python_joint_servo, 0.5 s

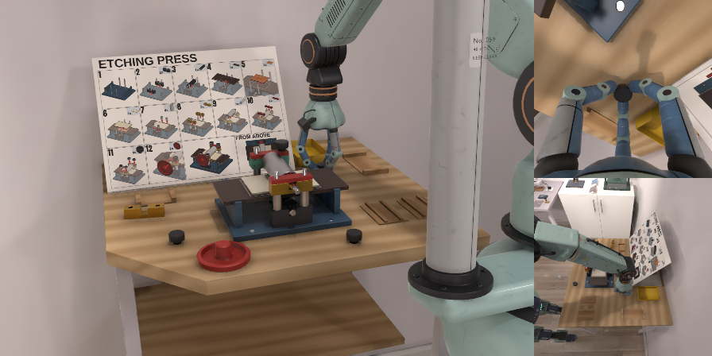R joints -9 48 81 -1 46 -3, 574 91 34, -1 0 -100, 98 21 -1, 22, tips 0 -19 146, 16 9 145, -17 10 145. Torso joints 308. Base. Camera -558 561 482, 89 -27 -36, -30 -95 -2
arm.servo_j([-0.155, 0.836, 1.415, -0.025, 0.808, -0.044])
arm.gripper.move(0.022)
arm.move_thumb(0.000, -0.019, 0.146)
arm.move_index(0.016, 0.009, 0.145)
arm.move_middle(-0.017, 0.010, 0.145)
torso.move(0.308)
base.move(0.000, 0.000, 0.000)

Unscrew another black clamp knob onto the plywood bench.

arm.servo_j([-0.154, 0.863, 1.416, -0.027, 0.777, -0.002])
arm.gripper.move(0.007)
arm.move_thumb(0.000, -0.013, 0.144)
arm.move_index(0.009, 0.005, 0.142)
arm.move_middle(-0.012, 0.005, 0.142)
